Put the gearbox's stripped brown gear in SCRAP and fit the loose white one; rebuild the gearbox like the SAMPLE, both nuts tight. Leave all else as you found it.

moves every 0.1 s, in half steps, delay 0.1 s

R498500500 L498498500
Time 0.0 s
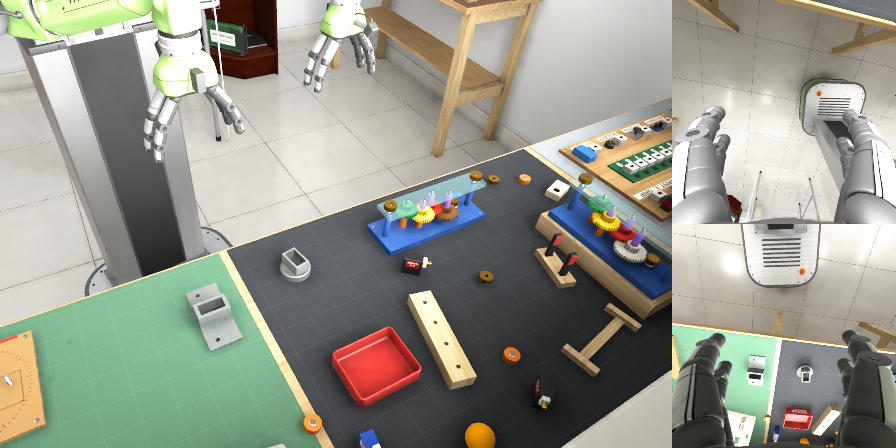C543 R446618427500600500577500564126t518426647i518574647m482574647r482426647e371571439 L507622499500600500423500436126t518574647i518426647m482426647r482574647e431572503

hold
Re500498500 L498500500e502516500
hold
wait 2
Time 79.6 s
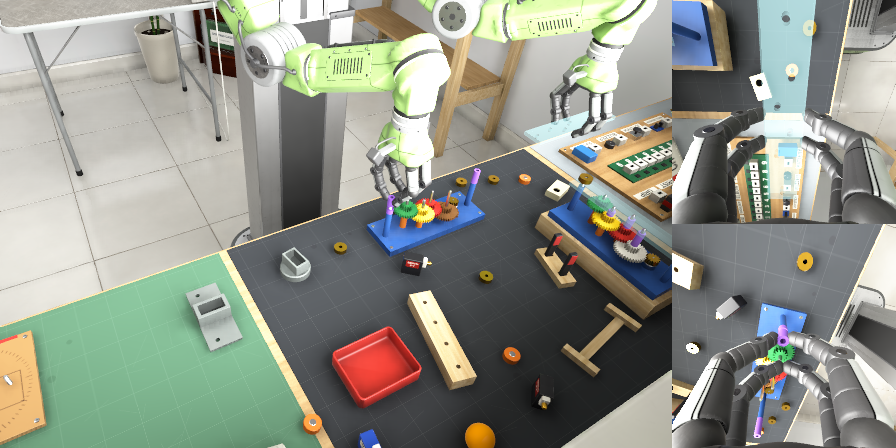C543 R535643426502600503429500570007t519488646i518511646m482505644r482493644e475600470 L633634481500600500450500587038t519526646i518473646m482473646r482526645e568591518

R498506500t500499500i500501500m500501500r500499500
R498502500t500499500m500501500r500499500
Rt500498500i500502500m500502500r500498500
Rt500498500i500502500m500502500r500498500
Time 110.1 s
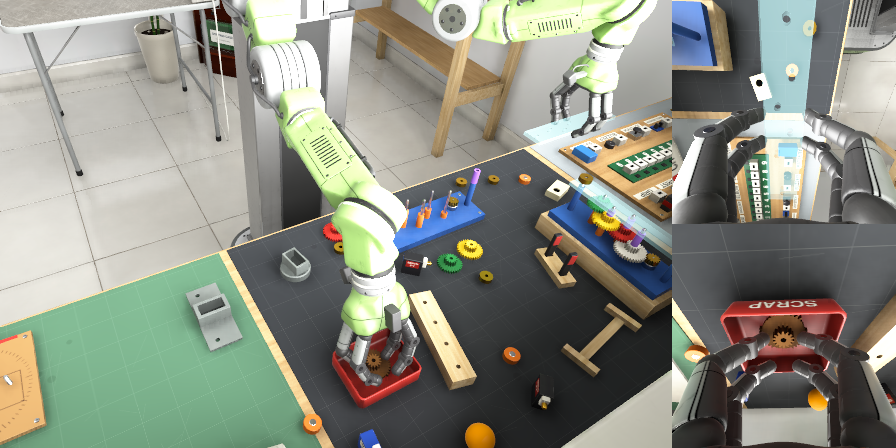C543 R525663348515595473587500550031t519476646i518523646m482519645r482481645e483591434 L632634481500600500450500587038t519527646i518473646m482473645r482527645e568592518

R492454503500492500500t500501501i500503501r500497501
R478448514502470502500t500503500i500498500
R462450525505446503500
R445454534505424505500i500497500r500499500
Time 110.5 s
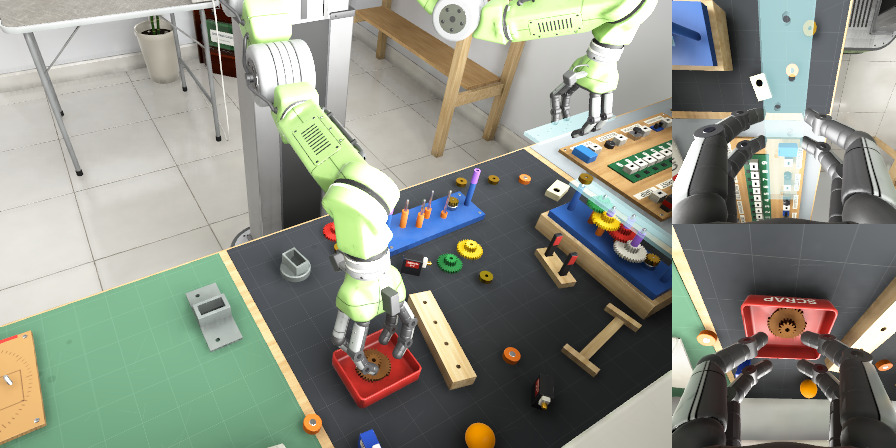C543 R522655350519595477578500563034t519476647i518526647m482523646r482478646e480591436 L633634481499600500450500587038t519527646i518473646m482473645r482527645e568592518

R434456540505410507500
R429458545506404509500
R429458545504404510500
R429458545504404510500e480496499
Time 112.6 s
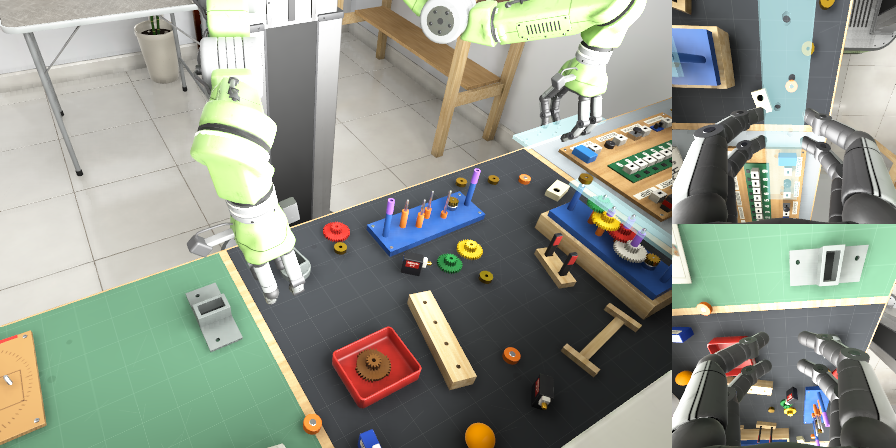C543 R483637365514599507453500588031t519476647i518524647m482523646r482477646e460591434 L624634476499600500450500587038t519527646i518473646m482473645r482527645e559592513

B500458500
B500454500
B500449499
B499445499
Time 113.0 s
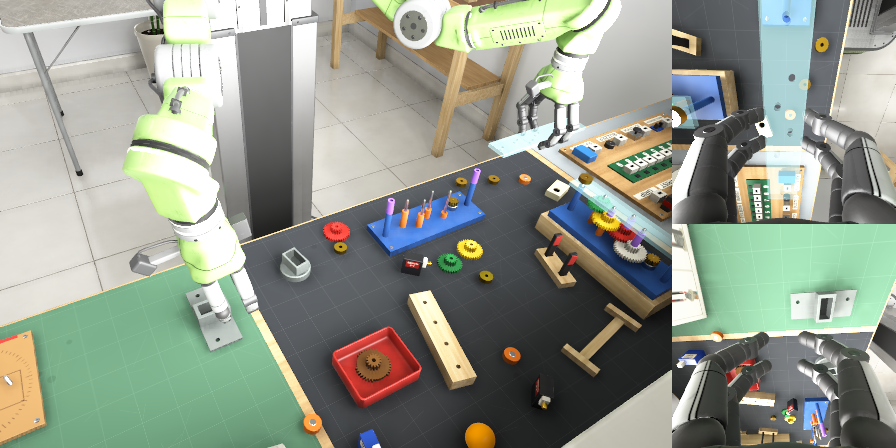C543 R468636356514599507453500588031t519476647i518524647m482523646r482477646e444591425 L609634467499600500450500587038t519527646i518473646m482473645r482527645e544592504

B499442500
B500439500
B500436500
B500434500
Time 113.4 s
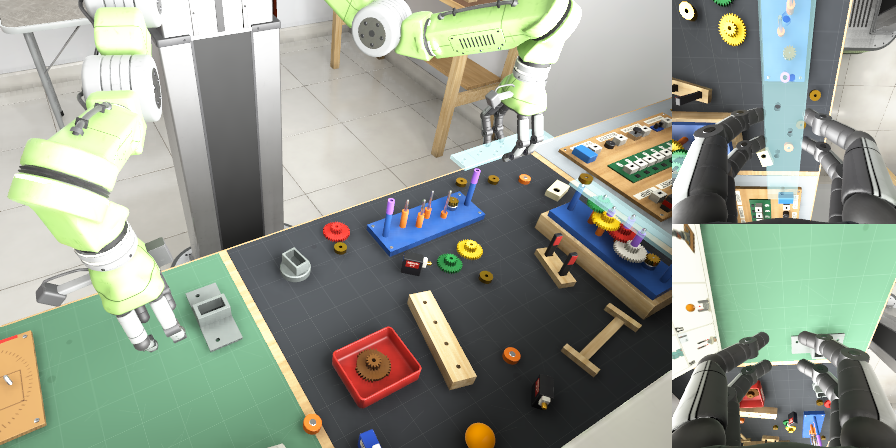C543 R443637342514599507453500588031t519476647i518524647m482523646r482477646e416591409 L584634452500600500450500587038t519527646i518473646m482473645r482527645e516592487

B500432500
B500431499
B500431499
B500431500
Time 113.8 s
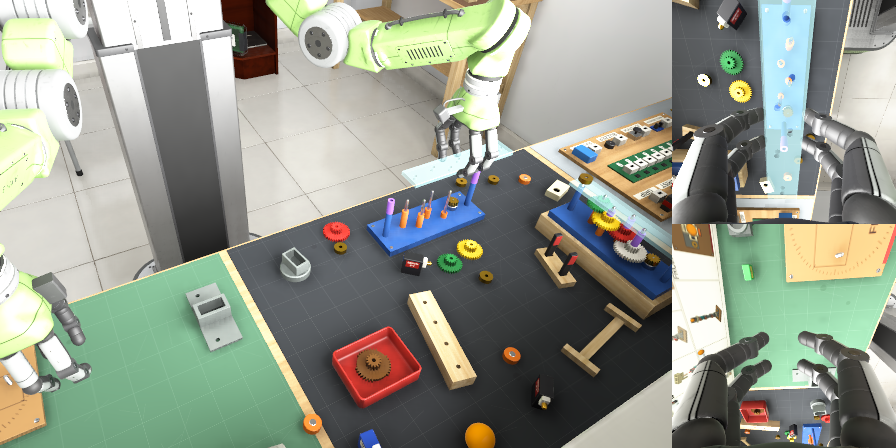C543 R420637329514599507453500588031t519476647i518524647m482523646r482477646e397591398 L561634439499600500450500587038t519527646i518473646m482473645r482527645e497592476

B500431500
B500431500
B500432500
B500433500
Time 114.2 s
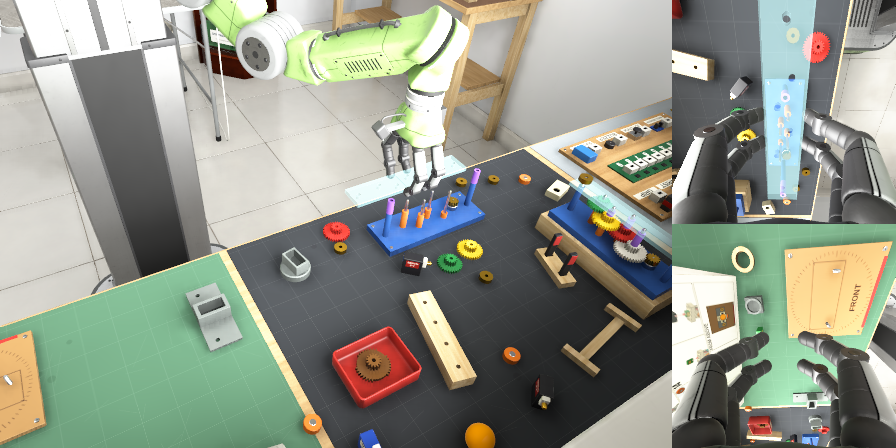C543 R394637313514599507453500588031t519476647i518524647m482523646r482477646e371591383 L535634424500600500450500587038t519527646i518473646m482473645r482527645e471592461

B500436499
R500498502 B499439499
B499441500
B500444500
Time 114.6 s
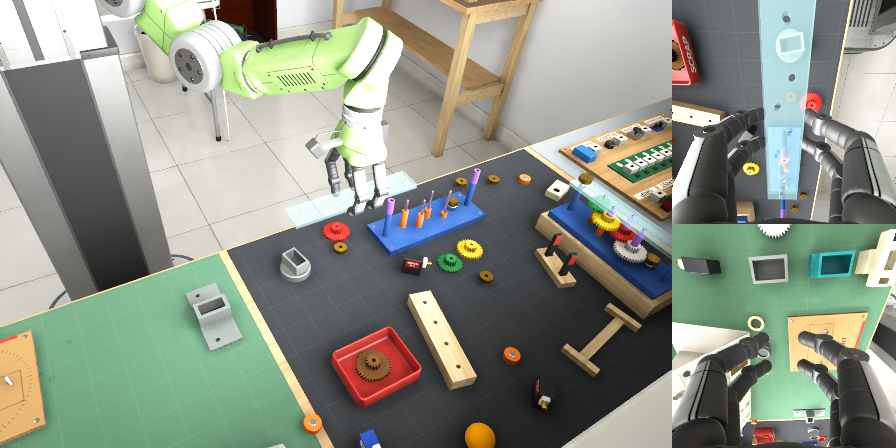C543 R369637299514599508453500588031t519476647i518524647m482523646r482477646e347591369 L511634409500600500451500587038t519527646i518473646m482473645r482527645e447592447

B500448500
B500452500
B500456500
B500461500
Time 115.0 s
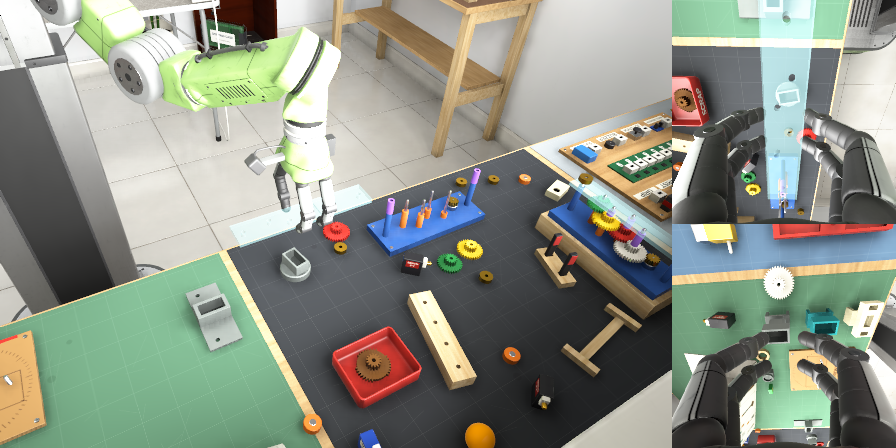C543 R348637287514599508453500588031t519476647i518524647m482523646r482477646e323591355 L489634397500600500451500587038t519527646i518473646m482473645r482527645e423592433

B500466500
B500472500
B500477500
B500482500
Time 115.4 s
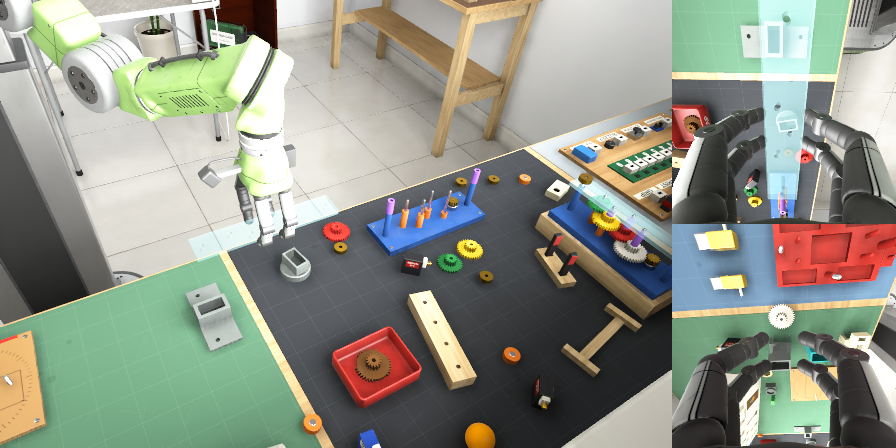C543 R336637280514599508453500588031t519476647i518524647m482523646r482477646e314591350 L477634390500600500451500587038t519527646i518473646m482473645r482527645e414592428

B500488500
B500494500
hold
hold
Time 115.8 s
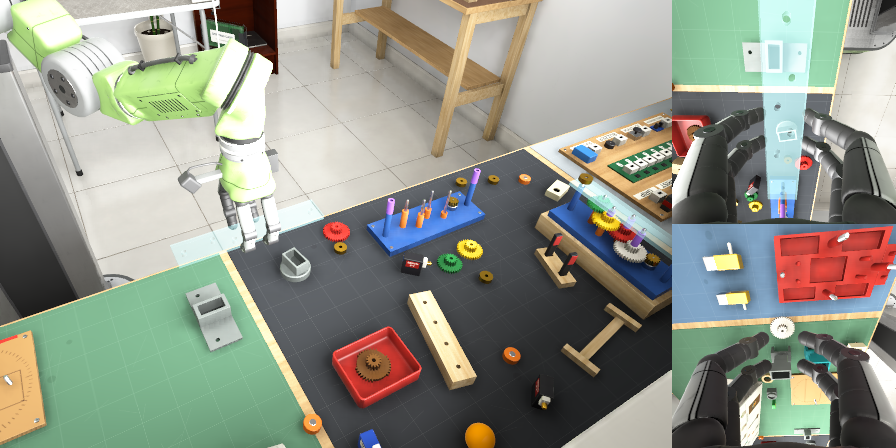C543 R331637277514599508453500588031t519476647i518524647m482523646r482477646e309591347 L473634387500600500451500587038t519527646i518473646m482473645r482527645e409592425

hold
hold
hold
hold
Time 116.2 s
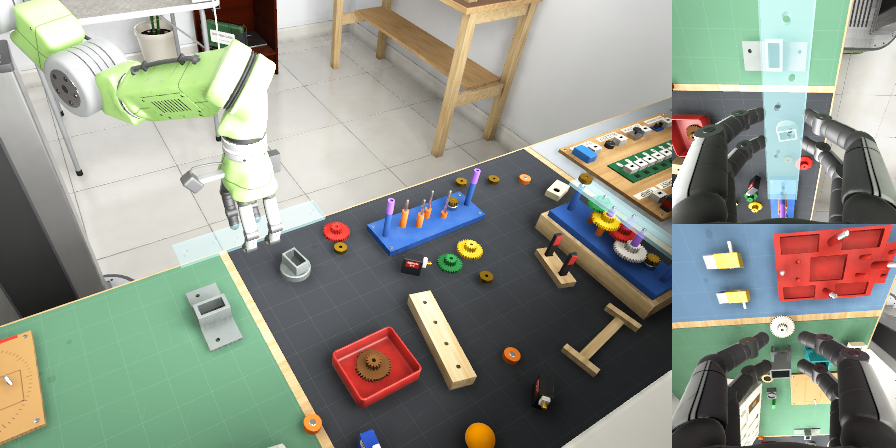C543 R332637278514599507453500588031t519476647i518524647m482523646r482477646e309591347 L473634388500600500451500587038t519527646i518473646m482473645r482527645e409592425

R511522506501498496500
R527544514505498493500
R538564518506498489500
R540572519506498487500
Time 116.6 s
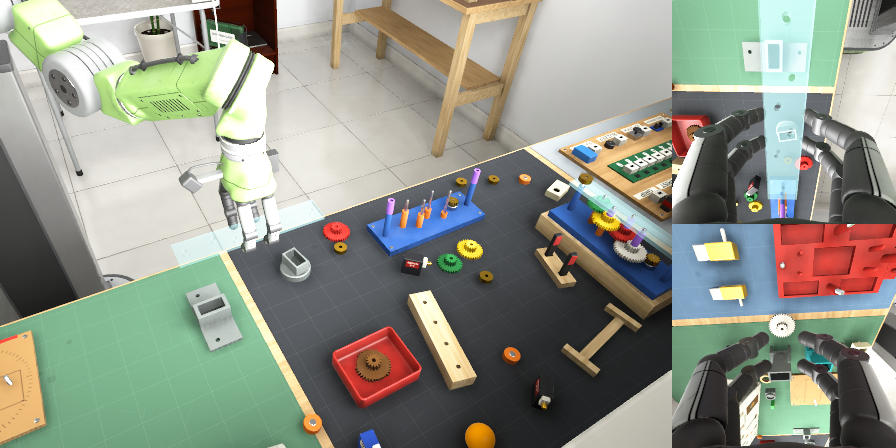C543 R335642279517598510452500588031t519476647i518524647m482523646r482477646e309592348 L473634388500600500451500587038t519527646i518473646m482473645r482527645e409592425

R534562519504498489500
R524540512503498493500 Lt500477491m500533487
R512520508
hold
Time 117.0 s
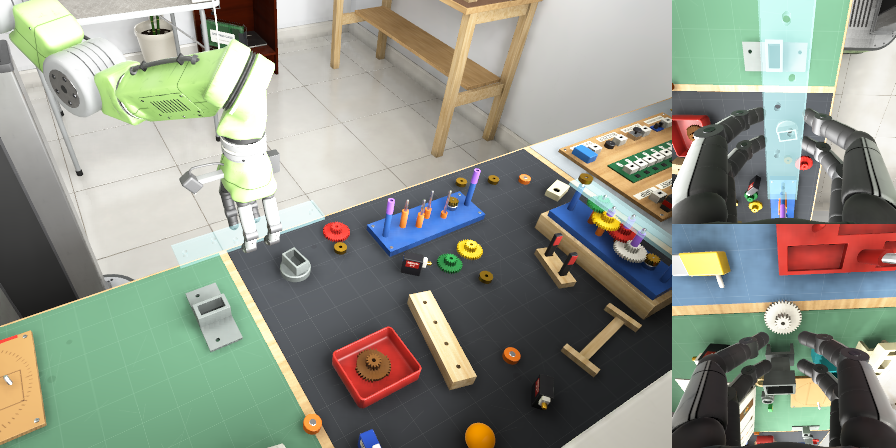C543 R343655282523596514450499587031t519476647i518524647m482523646r482477646e310596349 L473634388500600500451500587038t519527646i518473646m482473645r482527645e409592425

R498500502498500498500
hold
hold
hold
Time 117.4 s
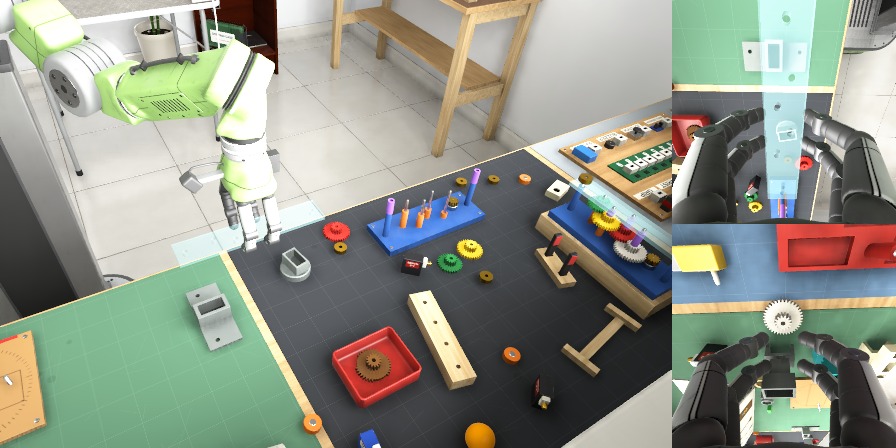C543 R343656282524596514450500587031t519476647i518524647m482523646r482477646e310597349 L473634388500600500451500587038t519526646i518473646m482473645r482527645e409592425

R500514500
R500530500
R498536502
R498532502t500503500i500497500m500498500r500502500
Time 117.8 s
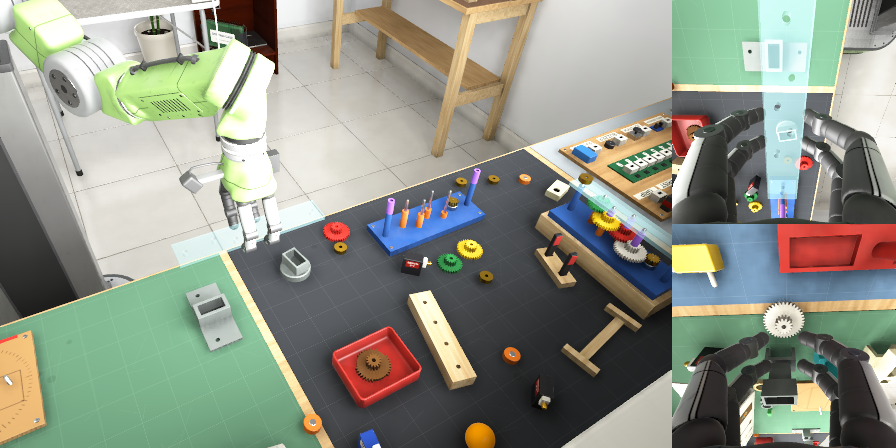C543 R343659282524596514450500587031t519476647i518524647m482523646r482477646e310597349 L473634388500600500451500587038t519526646i518473646m482473645r482527645e409592425

R498522502t500505500i500495500m500493500r500505500
R498510502t500505500i500495500m500491500
Rt500505500i500495500m500496500r500505500
R498500502t500505500i500495500m500496500r500505500
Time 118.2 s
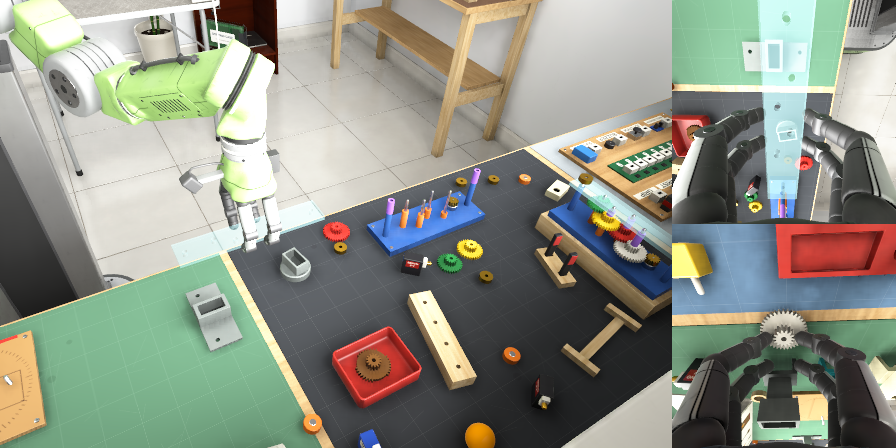C543 R343664282524596514450500587022t519481647i518519647m482517646r482481646e310598349 L473634388500600500451500587038t519526646i518473646m482473645r482527645e409592425

Rt500502500i500498500m500501500r500502500
Rt500504498i500494498m500494498r500505498
R498494500t500508497i500488495m500488496r500511496
R498470500t500511495i500483493m500484494r500515494
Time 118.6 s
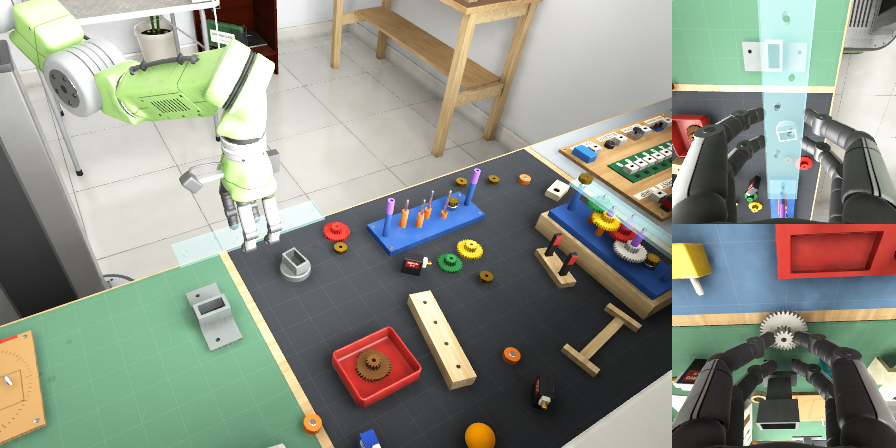C543 R343664282524596514450500587017t519484647i518517647m482515646r482484646e310598349 L473634388500600500451500587038t519526646i518473646m482473645r482527645e409592425

R500440502
R505414507t500512496i500484494m500492497
R515400518r500507497
R535410539t500511496
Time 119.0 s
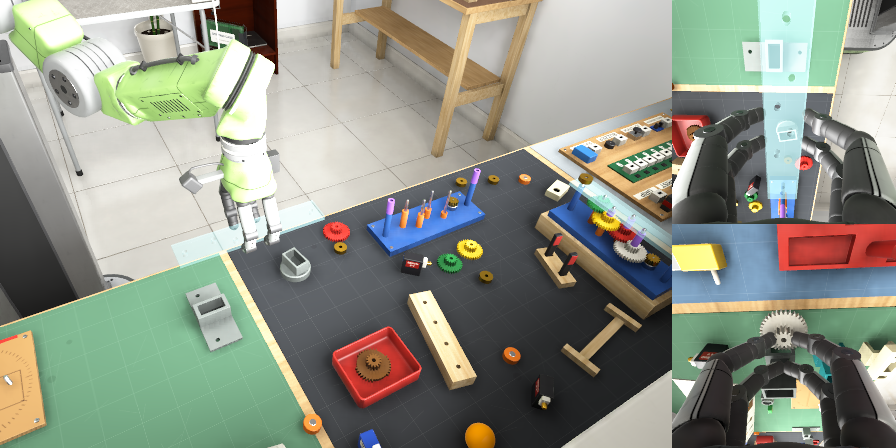C543 R343653283524596513451501587014t519485646i518515646m482505643r482493643e310596350 L473634388500600500451500587038t519526646i518473646m482473645r482527645e409592425

R557432559
R572460573t500509496i500486495m500495498r500505498
R579480582i500487496m500496499r500504499
R582490585t500508497i500488496m500497499r500503499
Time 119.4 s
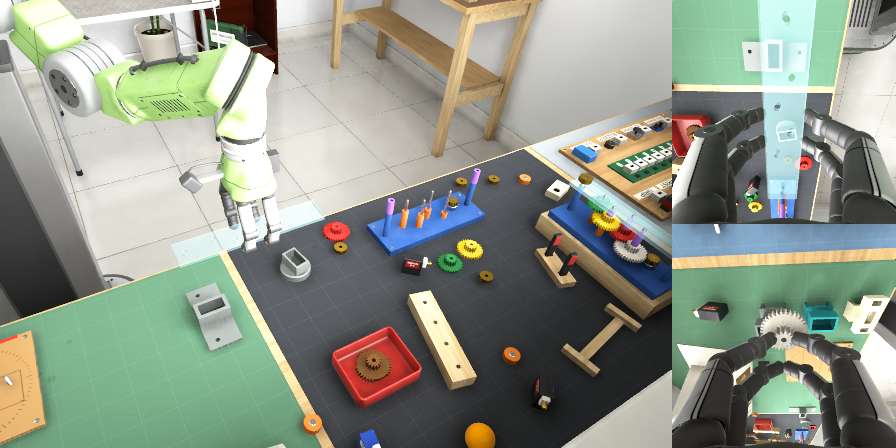C543 R354638294524596512451501587014t519486646i518515646m482505643r482493643e313594357 L473634388500600500451500587038t519526646i518473646m482473645r482527645e409592425

R581490583t500507497i500488496m500498499r500502499
R572492573i500489496r500502499
R555494559t500506498i500490497m500499500r500501500
R530496535
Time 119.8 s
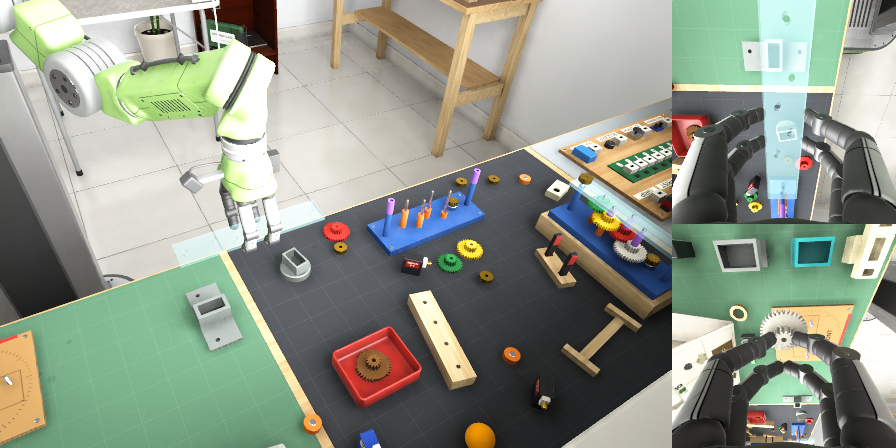C543 R373636312523596513451501587014t519485646i518516646m482506643r482492644e316594367 L473634388500600500451500587038t519526646i518473646m482473645r482527645e409592425

Ri500489496m500498499r500502499
R500500502i500490496m500499499r500502499
Rt500506498i500492497m500500499r500500499
Rt500505498i500493498m500501500r500499500
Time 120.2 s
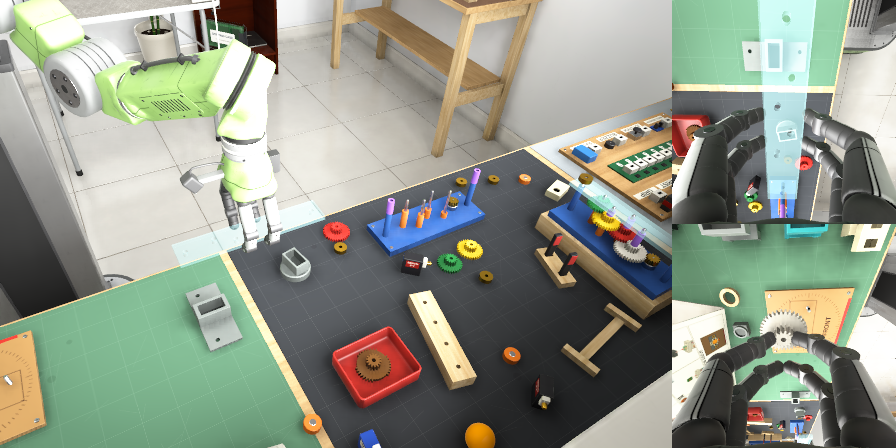C543 R375636315524596513451500587014t519485647i518515646m482506644r482492644e316594367 L473634388500600500451500587038t519526646i518473646m482473645r482527645e409592425

hold
Rt500507497i500490496m500498499r500502499 B500501500
Rt500508497i500489496m500496499r500504499 B500505500
Rt500509497i500488496 B500510500
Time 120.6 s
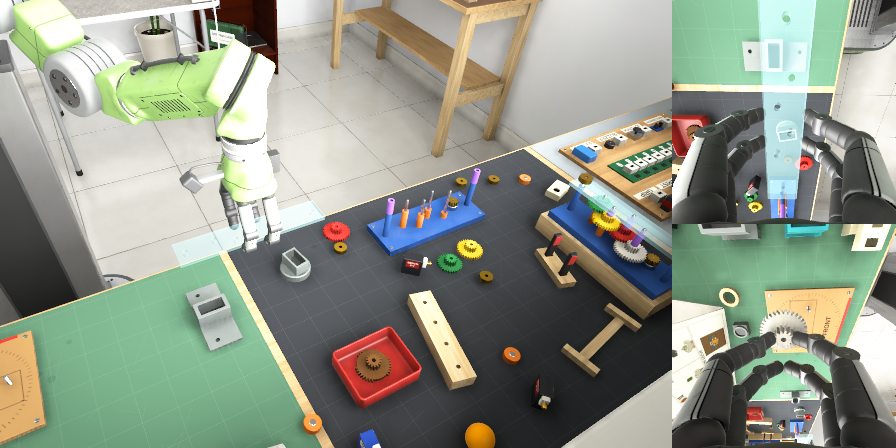C543 R375636315524596514450500587015t519485647i518516647m482507643r482491644e317594367 L473634388500600500451500587038t519526646i518473646m482473645r482527645e409592425

Rt500509496i500487495m500496498r500505498 B500516500
Rt500508497i500488496r500504499 B500521500
Rt500507497i500490496m500498499r500502499 B500526500
Rt500506498m500499500r500501500 B500531500
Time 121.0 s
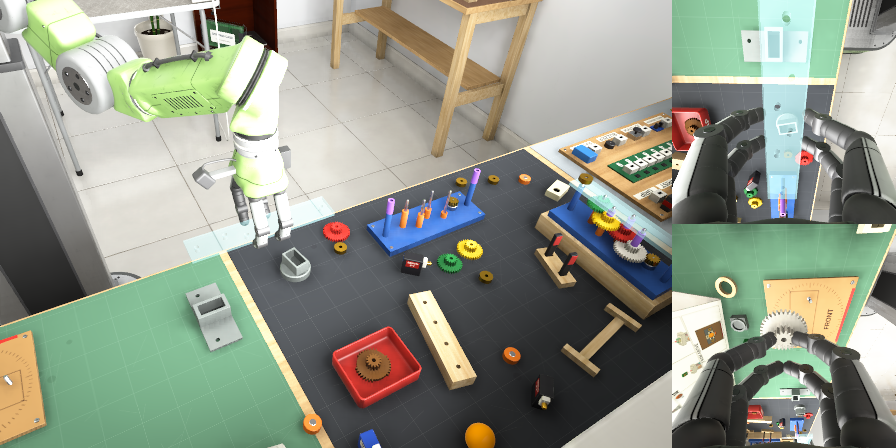C543 R380636318524596514450500587014t519485646i518516647m482506643r482493643e322594370 L478634391500600500451500587038t519526646i518473646m482473645r482527645e415592428

Ri500491497 B500536500
Rm500499500r500501500 B500540500
Rr500500499 B500544500
Rt500506498i500492497m500501500r500499500 B500549499
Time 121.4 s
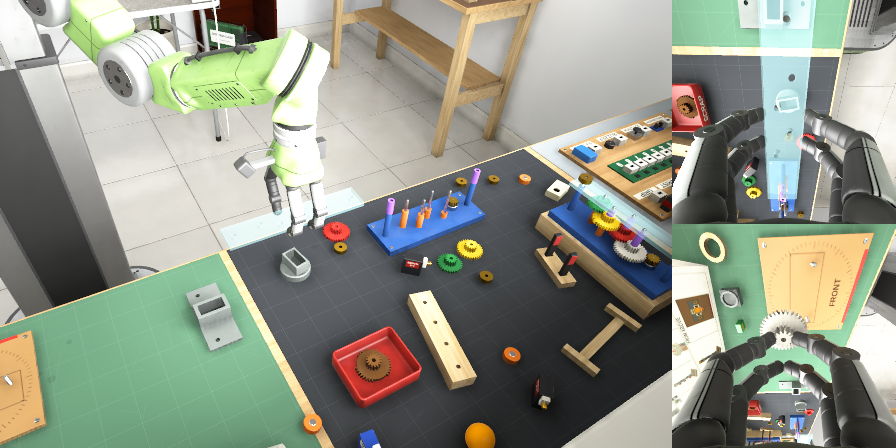C543 R396636327524596514450500587014t519485647i518516646m482506644r482492644e339594380 L494634400500600500451500587038t519526646i518473646m482473645r482527645e432592438

Rt500505498i500493498 B500552499
B500555500
Rt500506498i500492497m500499500r500501500 B500558500
Rt500507497i500491496m500498499r500502499 B500561500
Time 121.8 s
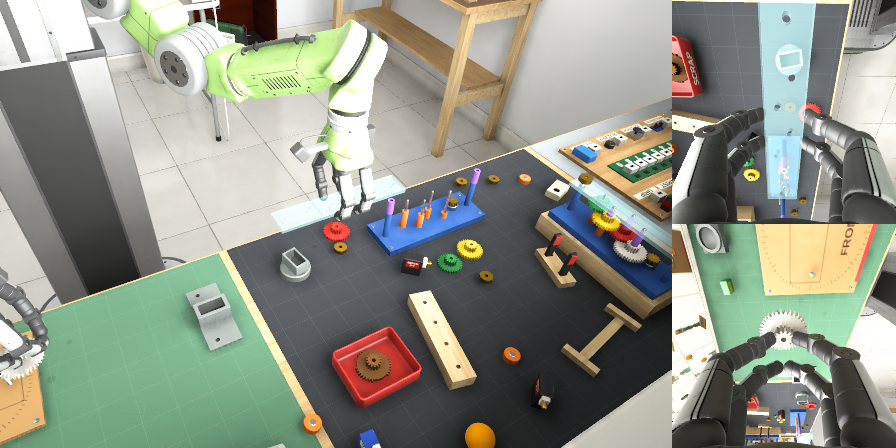C543 R413636337524596514451500587015t519485647i518516647m482507644r482491644e354594389 L511634409500600500451500587038t519526646i518473646m482473645r482527645e447592447

Ri500490496 B501563500
Ri500491497 B501565500
Rt500507497i500489496m500497499r500503499 B500566500
Rt500509496i500487495m500495498r500505498 B500567499
